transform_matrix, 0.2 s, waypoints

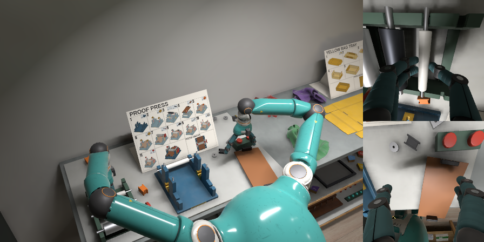R 418 -254 117, 1 0 -100, -14 -99 0, 126, tips 0 -75 146, 12 74 147, -12 74 146. L 535 361 63, -15 3 -99, 98 -14 -15, 19, tips 0 19 146, 12 -17 147, -12 -17 147. Base. Camera -364 603 1177, 65 -44 -63, -56 -83 0
right matrix: 0.990 -0.138 0.012 0.418 -0.138 -0.990 -0.003 -0.254 0.012 0.002 -1.000 0.117; gripper: 0.126; thumb: 0.000 -0.075 0.146; index: 0.012 0.074 0.147; middle: -0.012 0.074 0.146
left matrix: 0.143 0.979 -0.148 0.535 0.990 -0.140 0.029 0.361 0.007 -0.151 -0.989 0.063; gripper: 0.019; thumb: 0.000 0.019 0.146; index: 0.012 -0.017 0.147; middle: -0.012 -0.017 0.147
base: 0.000 0.000 0.000

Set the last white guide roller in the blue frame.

right matrix: 0.990 -0.138 0.012 0.419 -0.138 -0.990 -0.004 -0.255 0.012 0.002 -1.000 0.117; middle: -0.012 0.074 0.147
left matrix: 0.134 0.980 -0.150 0.535 0.991 -0.131 0.027 0.361 0.006 -0.152 -0.988 0.065; gripper: 0.002; thumb: 0.000 0.000 0.137; index: 0.012 -0.002 0.141; middle: -0.012 -0.001 0.140
